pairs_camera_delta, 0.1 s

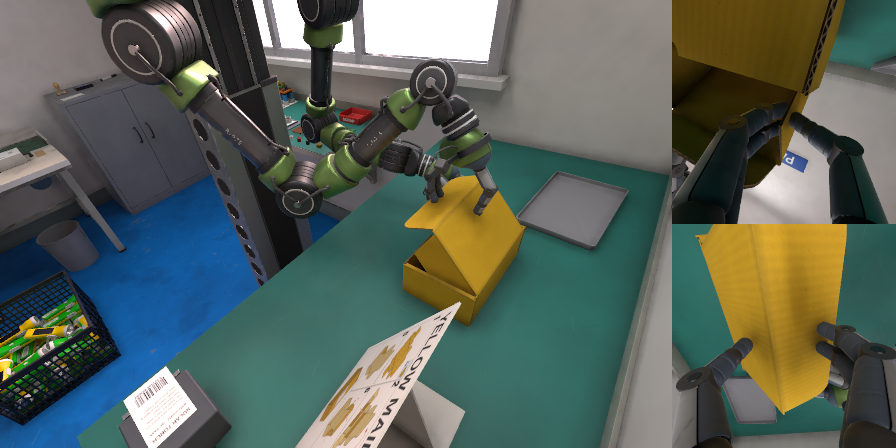R 247 -48 659, 12 76 64, -73 -37 57, 70, tips 0 -44 146, 12 44 147, -12 43 146. L 321 -56 763, 44 63 -64, 89 -25 37, 0, tips 0 13 144, 12 -2 145, -12 -4 145. Base. Camera 602, -12 -77 -63

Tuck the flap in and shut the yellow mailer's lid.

R: position x=+3 y=+5 z=+2 rotation rx=+0.0 ry=+0.3 rz=-0.2 grip=-1 thumb thumb_x=+0 thumb_y=+0 thumb_z=+0 index index_x=+0 index_y=-1 index_z=+0 middle middle_x=+0 middle_y=+0 middle_z=+0 | L: position x=+0 y=+1 z=+0 rotation rx=+0.0 ry=+0.1 rz=+0.1 thumb thumb_x=+0 thumb_y=-6 thumb_z=-2 index index_x=+0 index_y=+10 index_z=-6 middle middle_x=+0 middle_y=+5 middle_z=-2
